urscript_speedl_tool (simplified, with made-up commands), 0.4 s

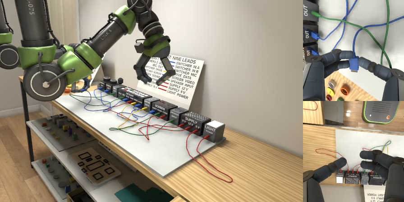R 16 171 658, -1 100 0, -82 -1 58, 25, tips 0 -22 130, 12 20 131, -12 21 131. L -363 381 1193, 27 90 34, -47 44 -77, 9, tips 0 16 126, 12 -8 129, -12 -13 130. Base. Camera 447, 2 33 95, 100 -7 0

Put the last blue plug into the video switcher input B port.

right: speedl(in_tool([0.000, 0.000, 0.000, 0.00, 0.00, 0.00]), a=5)
right: rq_move(204)
right: set_thumb([0.000, 0.000, 0.000])
right: set_index([0.000, 0.000, 0.000])
right: set_middle([0.000, 0.000, 0.000])
left: speedl(in_tool([0.019, -0.032, 0.008, -0.09, 0.12, 1.06]), a=5)
left: rq_move(255)
left: set_thumb([0.000, 0.000, 0.000])
left: set_index([0.000, 0.000, 0.000])
left: set_middle([0.000, 0.000, 0.000])
set_base([0.000, 0.000, 0.000])
